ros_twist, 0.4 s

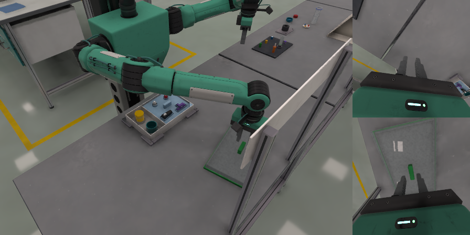R 774 -58 84, 0 0 -100, -97 -23 0, 29. L 439 384 186, 0 0 -100, 51 -86 0, 22. Base. Camera 1002 -592 749, -52 47 -71, 69 72 -3

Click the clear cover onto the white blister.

right_twist: {linear: {x: -0.001, y: -0.004, z: -0.006}, angular: {x: 0.00, y: 0.00, z: 0.00}}
right_gripper: {position: 0.029}
left_twist: {linear: {x: 0.001, y: -0.003, z: 0.002}, angular: {x: 0.00, y: 0.00, z: 0.00}}
left_gripper: {position: 0.022}
cmd_vel: {linear: {x: 0.000, y: 0.000}, angular: {z: 0.000}}
